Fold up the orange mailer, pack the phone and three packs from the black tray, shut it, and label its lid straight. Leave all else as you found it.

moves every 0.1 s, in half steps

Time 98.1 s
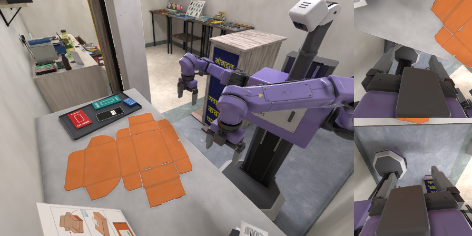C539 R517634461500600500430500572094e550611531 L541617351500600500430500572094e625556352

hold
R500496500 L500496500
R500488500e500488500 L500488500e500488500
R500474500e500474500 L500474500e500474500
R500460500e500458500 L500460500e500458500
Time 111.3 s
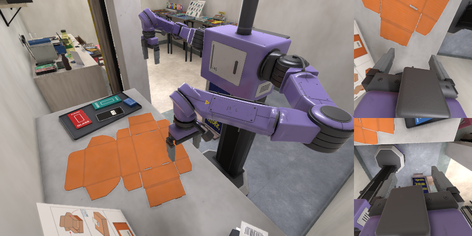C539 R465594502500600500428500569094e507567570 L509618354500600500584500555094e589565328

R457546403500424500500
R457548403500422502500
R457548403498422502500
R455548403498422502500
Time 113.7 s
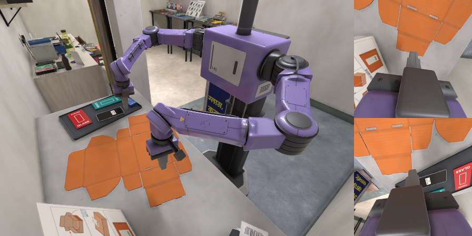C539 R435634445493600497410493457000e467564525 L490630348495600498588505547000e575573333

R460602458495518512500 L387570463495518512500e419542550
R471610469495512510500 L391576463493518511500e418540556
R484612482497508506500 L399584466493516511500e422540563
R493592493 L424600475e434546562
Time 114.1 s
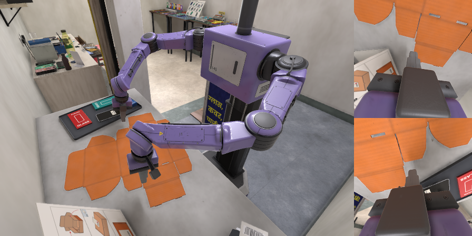C539 R429654439488599496407487465000e465571516 L470644342489599496592511537000e561580342

R498566498 L451610483497506506500
R500546500 L479596492498504504500
R502536500 L492570495
R502522500 L498548498
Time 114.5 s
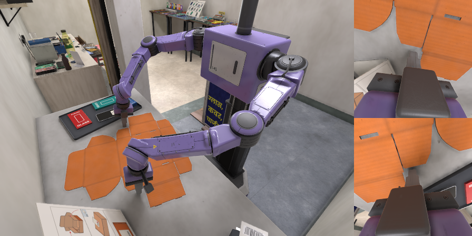C539 R429661439487599496407487466000e465575514 L466658340488599495593513535000e554586350

L500538500
L500526500
hold
hold
hold
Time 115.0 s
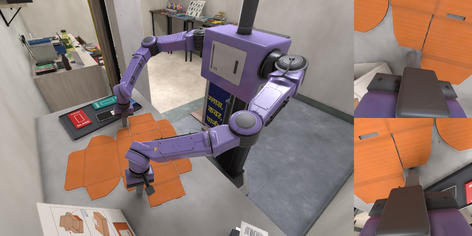C539 R429662439486599495407486466000e465575513 L466662340487599495593514534000e554587351

R506506499 L506506505
R512504497 L515502510500498500500
R521502490500496498500 L533502513500494500500e539506468
R530500485500492498500 L549502513500492500500e550508461
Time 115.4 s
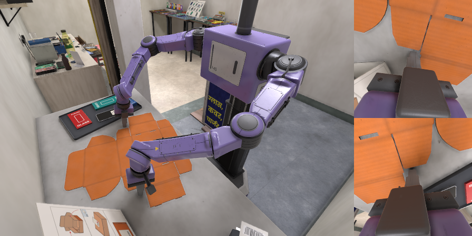C539 R429662439486599495407486466000e465575514 L467662341487599495592514535000e556587348

R534500479500488498500 L560502508500488500500
R531500473500486500500 L564502502500488498500
R527500472500484500500 L564502502502486498500
R523500472500484500500e499508486 L562502502502486498500
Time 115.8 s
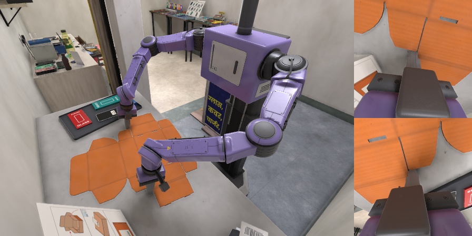C539 R434662435487599494410486459000e465575512 L477662342487599494590515542000e565587342

R522500476500484500500 L560502504502488498500
R525500474500482500500 L560502506500488498500
R525500472500482500500 L558502508500488498500
R525500470498482500500 L558502508500486498500e550498479
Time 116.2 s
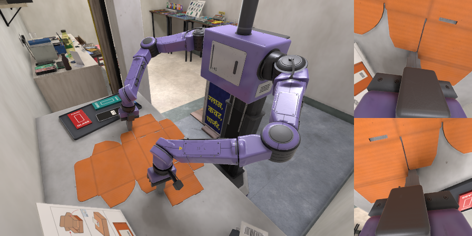C539 R438662432487599494414486450000e465576510 L487662342488599492586515548000e574586336

R523500472498486498500 L558502508502488500500e550500481
R518500478498488498500 L555502509502488500500e550500483
R505498488 L547502509502490500500
R492490499 L536502505502492500500
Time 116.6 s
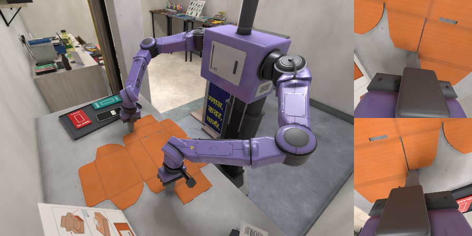C539 R440662428488599493418486444000e465576508 L496662343488599491583515554000e582586333

R487466505 L518498496
R489444505 L506492484
R496448502 L500466484
L497444488
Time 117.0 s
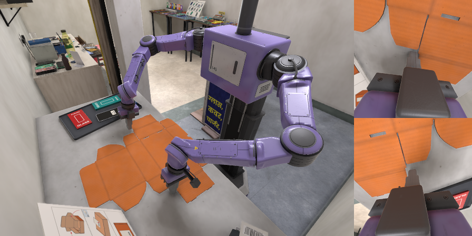C539 R439655429489599492418486444000e464572510 L498660342488599492582514556000e585585332

R500488500 L498448496
L500468500
hold
hold
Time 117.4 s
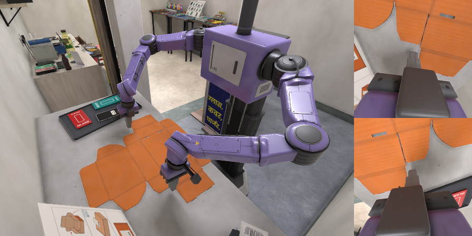C539 R439654429489599492418486444000e464572510 L498654341488599492582514556000e585581331

hold
R526498497498500504540e501506510 L496492518502498498500e492504503
R557494495495500506540e502502516 L494484542503500494500e479502506
R591492493493500509540e502500520 L488484579507500491500e463504512
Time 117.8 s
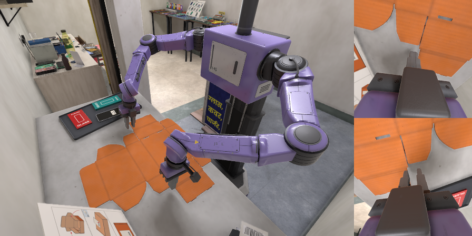C539 R442653428487599491419485444037e464572511 L498653343489599493582513556000e584582331

R615488491493500511540e500494516 L486490607507500489500e446504519
R630488488491500513540e499496506 L482498625509500487500e433506526
R636486487491500513518e499498494 L482502627509500487500e431508529
R636486485491500513500e498502482 L483502611507500489500e439506528
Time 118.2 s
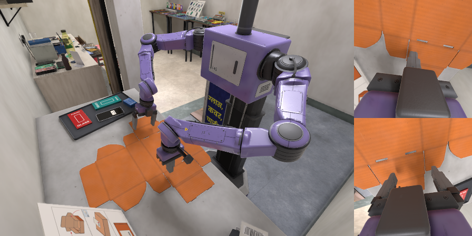C539 R462651427480597487420476445094e465571513 L495652362496600497582505557000e575582335

R636486485491500513500e497504466 L488502587507502491500e451504525
R638486485491500513500e497506451 L493500554e468502517
R638486485491500513500e498508434 L497500526502500498500
R638488485491500513500e500512422
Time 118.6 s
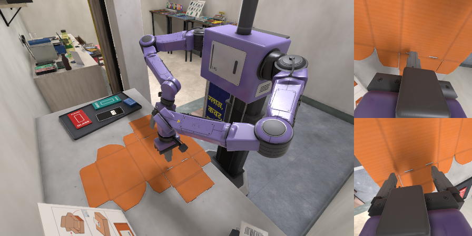C539 R484649424472594482422467447094e464572506 L493652373500600500583500556000e568583338

R634488487491500513500e507516406
R616488489491500511500
R591490493493500507500
R555494495496502504500
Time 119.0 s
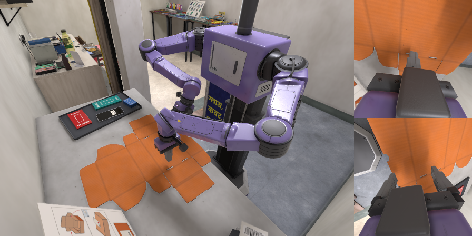C539 R502647422466591477425459448094e465574492 L493652373500600500582500557000e568583338

hold
R508500499
R502500500500500500500
R500500500
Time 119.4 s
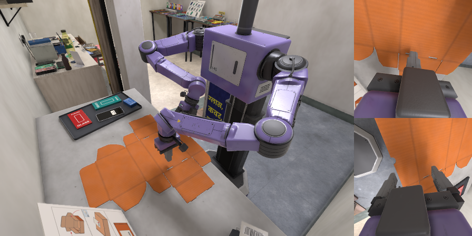C539 R507647422465591476425458449094e466574488 L493652374500600500582500557000e568583338

hold
R500514500 L500516500
R500538502 L500544500
R500562502e508538499 L500560500
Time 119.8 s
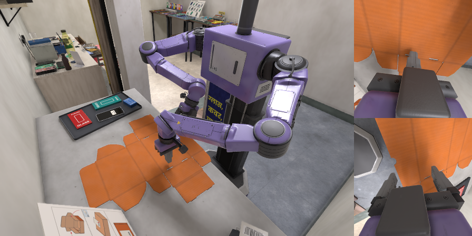C539 R507650422465591476425458449094e466575488 L493656373500600500582500557000e568584339

R500574502e510546501 L500556502
R492566495e510542503 L500542500
R483544488 L500532500
R477512486 L502526500
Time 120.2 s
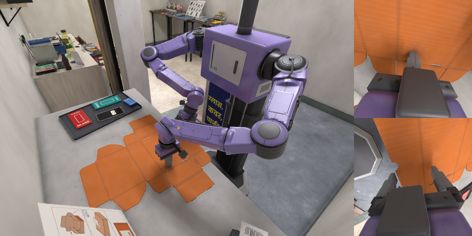C539 R506660421465591476425458449094e468582488 L493661374499600500583501556000e568587340

R479478486
R481456486
R481446486502500498500
R474446481505500492500e491466511
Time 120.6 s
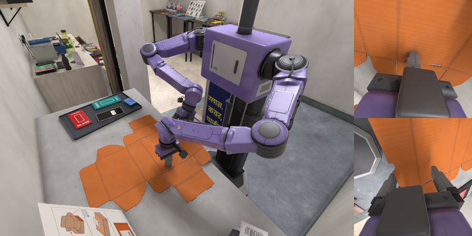C539 R504654420466591477425459448094e466578489 L493661374499600499582501557000e568587340

R468454477512500481500e490466517
R463464472519500474500e492474515
R459472470521502468500
R455478468523502466500
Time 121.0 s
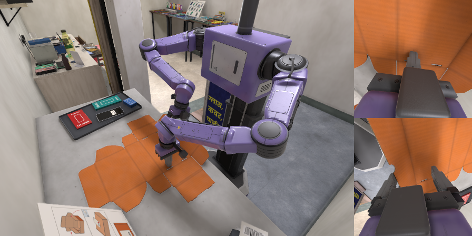C539 R499648417480597488420477445094e465573491 L493661374499600499582502557000e568587340

R453486465524502464500
R449490463521502468500
R448494461514502475500e504504484
R448498461510500483500e504506484
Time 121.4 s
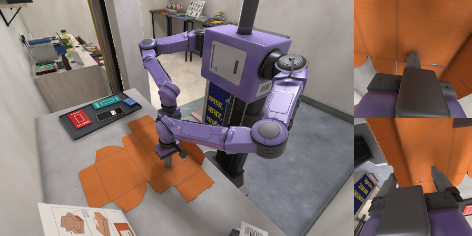C539 R492646411498600499417497444094e465572489 L493661374499600499582501557000e567587340

R449504463e506512482
R451510465
R453516467
R455524469
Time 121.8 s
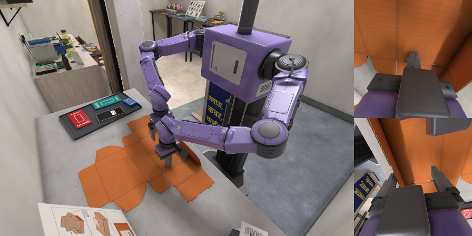C539 R486647407501600501418501443094e466573486 L493661374499600499582501557000e567587340

R457530472498502502500
R462538474
R468544479e510528485
R473542483e509528487 Le502516504
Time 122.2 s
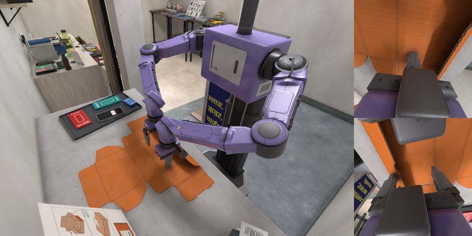C539 R479652403501600500417501444094e468576483 L493661374499600499582502557000e567587340

R481534486
R483532490
R483534490
R485534490
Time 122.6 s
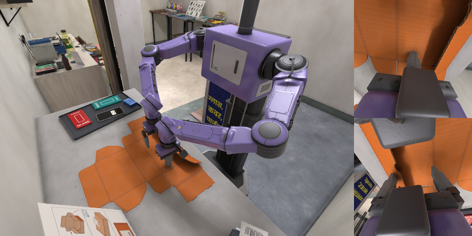C539 R479654402503600501418503443094e468578482 L493661374498600499582502557000e568588340

R485536492
R487538493
R487540493
R487540493
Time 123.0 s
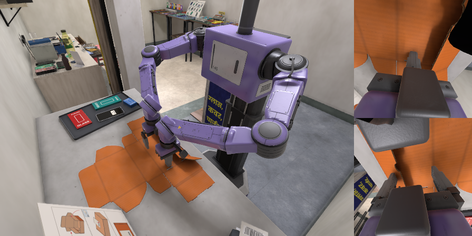C539 R478655402504600502418504443094e469579481 L493661374498600499582502557000e568588340

R488538495
hold
hold
hold
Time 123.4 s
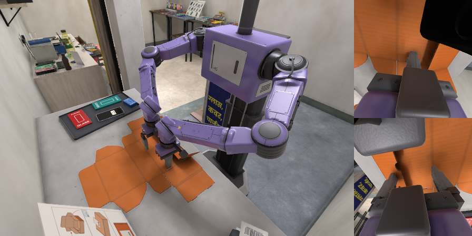C539 R477657401504600502418504443094e469579480 L493661374498600499582502557000e568588340

hold
hold
hold
hold
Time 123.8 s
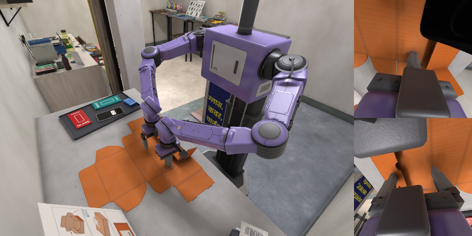C539 R477657401502600501417502444094e469580481 L493661374498600499582502557000e568588340

hold
R498510500
R500498502
R505482507e493488513
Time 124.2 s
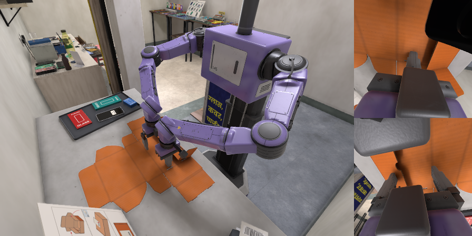C539 R477656401502600500417502444094e469579481 L493661374499600499582502557000e568588340

R513466509e490480519
R521458514e490480519
R528458519
R534464523
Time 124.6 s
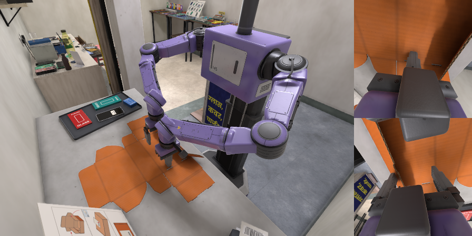C539 R481650404500600500417500444094e467576484 L493661374499600499582501557000e568588340

R540470526
R543478528
R545486532e494488518
R532496541e493496529
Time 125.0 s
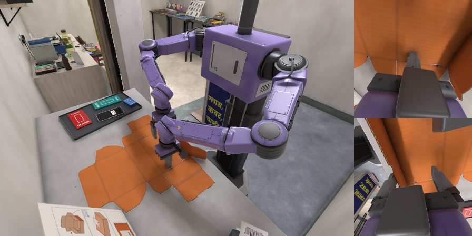C539 R488646409500600499417499444094e466572487 L493661374499600499582501557000e568588340

R519504550e492500541
R507508557e491498551
R502510559e493500554 L504520498
R500510558e495502554 L504490498
